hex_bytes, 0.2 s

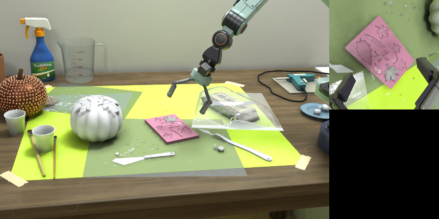R 73 446 1001, -45 88 -17, -89 -45 1, 92. Camera 524, 2 42 91, 100 -4 0

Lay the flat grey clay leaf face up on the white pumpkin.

7AE84A85473C839BF1000
